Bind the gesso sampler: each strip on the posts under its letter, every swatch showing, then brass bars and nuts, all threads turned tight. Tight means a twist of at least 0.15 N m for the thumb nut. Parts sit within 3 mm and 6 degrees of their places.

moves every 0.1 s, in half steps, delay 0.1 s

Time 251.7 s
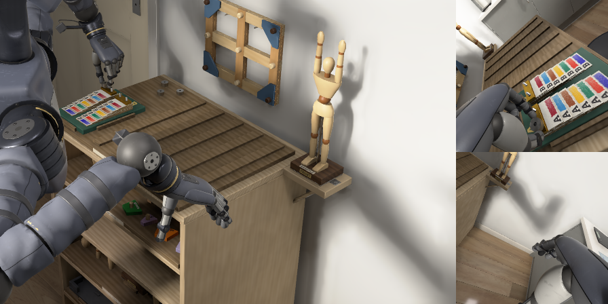C532 R489714530500600500584500554096t515488623i521606624m504606625r487607622l472604602e414693465 L418758761500600500417500556014t515474624i515435625m507455563r490458556l478459551e383651731

L499500502500390500500i500498500m500500502r500500501l500501501
L501500502501390498500m500499504r500502503l501502503e456462469
L498500501502396499500i500498500m500502507r500501506l501502505
L498500499500426500500m500501504r500501504l500500504
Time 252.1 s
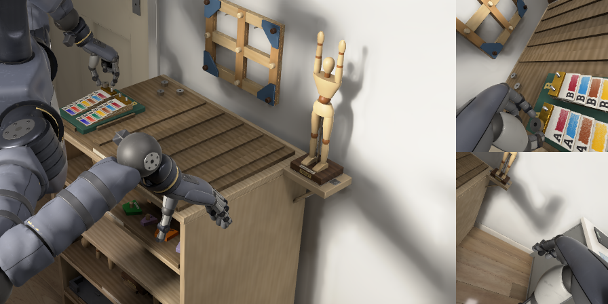C532 R489714530500600500584500554096t515488623i521606624m504606625r487607622l472604602e414693465 L418758762500600500404500471015t515474624i515433625m507456569r490460561l479461555e373643725

L498498501500458500500m500499503l500500502
L501500502500474500500m500500502r500500502l500500502
L501500502501476502500m500500502
L500500500501476502500m500500502r500500502
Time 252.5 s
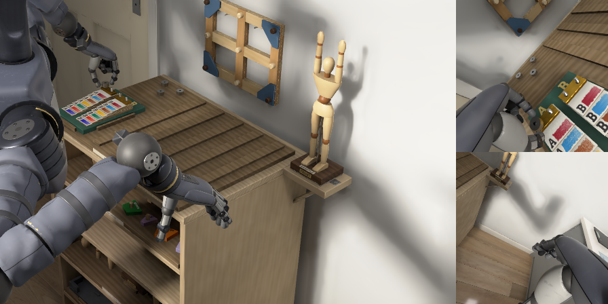C532 R489714530500600500584500554096t515488623i521606624m504606625r487607622l472604602e414693465 L418759762500600500412500452015t515474624i515432625m507456571r490460563l478461557e362645722

L500500500500478500500m499500502r500500502l500500502
L499500498500478500500r500500502
L500500500500476500500m500500502r500500502
L502500501500472500500m500500502l501500501e449554490
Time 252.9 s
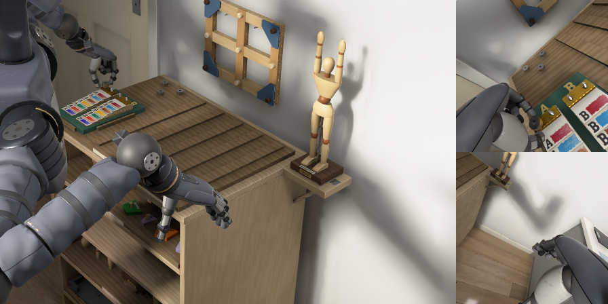C532 R489714530500600500584500554096t515488623i521606624m504606625r487607622l472604602e414693465 L417759761500600499422500438015t515474624i515432625m506456573r490460565l478461559e345658720

L502500499500452500500e463554494
L500500500501430502500
L501498502502416501500
L499498502502402499500
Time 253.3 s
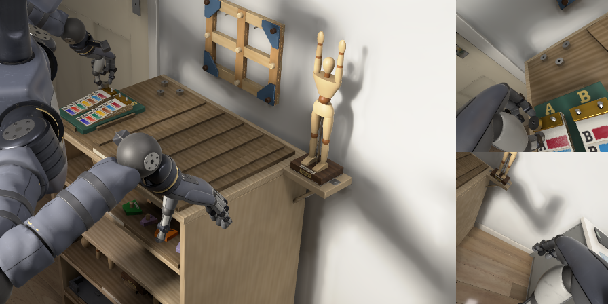C532 R489714529500600500584500554096t515488623i521606624m504606625r487607622l472604602e414693465 L418759761500600500468500405015t515474624i515432625m506456574r490460566l479461560e340670720

L500498500502410499500
L500498500501450502500
L498500501499484502500
hold
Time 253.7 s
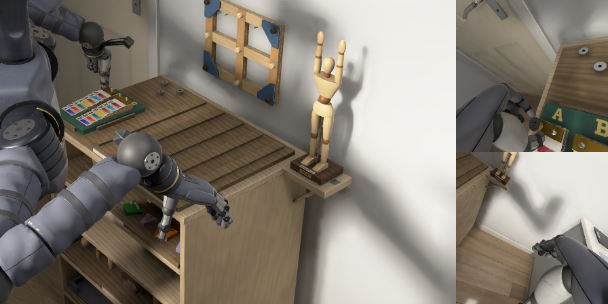C532 R489714530500600500584500554096t515488623i521606624m504606625r487607622l472604602e414693465 L418758762500600500500500400015t515474624i515432625m506456574r490460566l479461560e345675725

hold
hold
L502502499
L502502499
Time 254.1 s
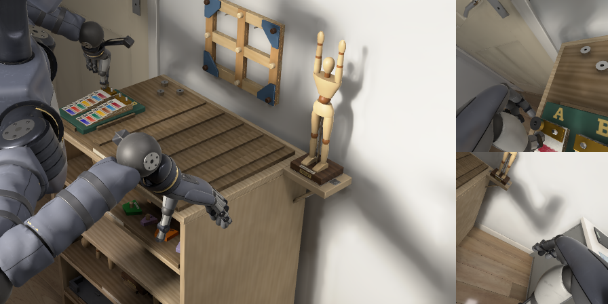C532 R489714530500600500584500554096t515488623i521606624m504606625r487607622l472604602e414693465 L418759762500600500500500400015t515474624i515432625m506456574r490460566l479461560e345675725

L501502502
L501502502
hold
hold
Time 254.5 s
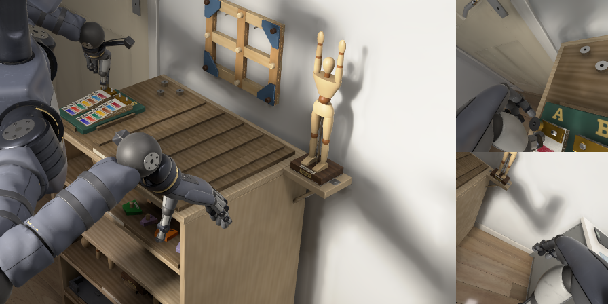C532 R489714530500600500584500554096t515488623i521606624m504606625r487607622l472604602e414693465 L418759762500600500500500400015t515474624i515432625m506456574r490460566l479461560e346675726

Lt500499500i500503500
Lt500490500i500505500
L500500500500502500500i500505500
Lt500502500i500505500
Lt500497499i500505499
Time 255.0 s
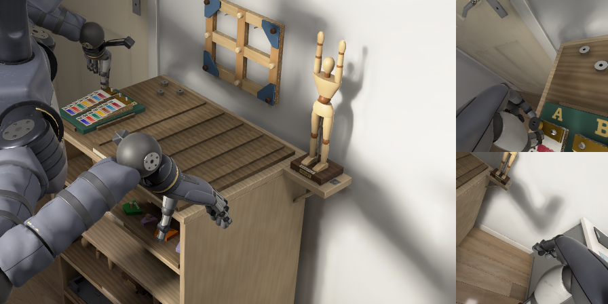C532 R489714529500600500584500554096t515488623i521606624m504606625r487607622l472604602e414693465 L418759762500600500499500400010t515470625i515436626m506456574r490460566l479461560e345675726

L498500501500508500500t501489496i502512496m500500498r500500498l500500498
L500500500500548500500t502480494i503517494m500500497r500500497
L500500500500586500500t502478493i503518493m500500497l501500497
L500500500500592500500m500500497r500500497
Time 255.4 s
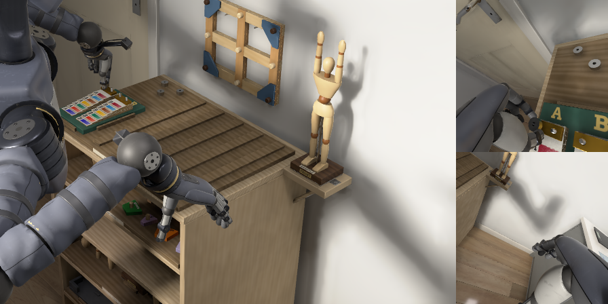C532 R489714530500600500584500554096t515488623i521606624m504606625r487607622l472604602e414693465 L418759762500600500466500406008t516470624i516439625m506456572r491460563l479461557e341670722

L500500500500584500500i503518493m500500497r500500497l501500497
L500500500499574498500t500481494m500500497
L501498502499554498500m500500497r499500497l500500498
L500498500499534498500m500500497l500500498
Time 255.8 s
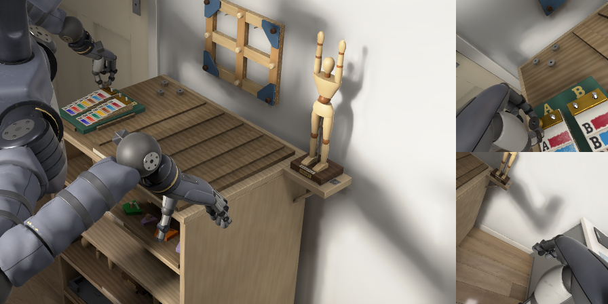C532 R489714530500600500584500554096t515488623i521606624m504606625r487607622l472604602e414693465 L418759762500600500425499434007t517469624i516438625m506456568r491460560l480461555e346657720

L501498502502526499500m500500497r500499497l500500498
L501498502502526499500
L501498502499526498500t499481493m500500497l500499499
L502500501500526500500
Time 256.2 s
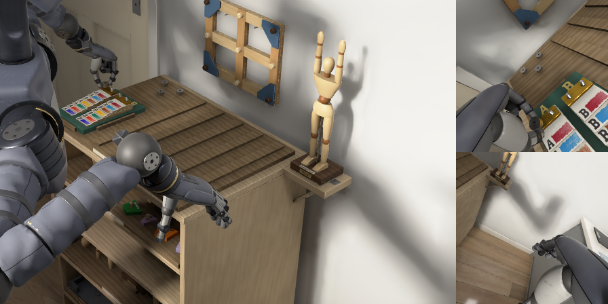C532 R489714530500600500584500554096t515488623i521606624m504606625r487607622l472604602e414693465 L418759762500600500412500453007t517469624i517438625m506456564r491459557l479460552e362646723

L502500499500526500500m500499498r499499499l500499499e546484509
L500498500499526498500
L502498501499548498500
L502498501500582500500r500498499l500499499
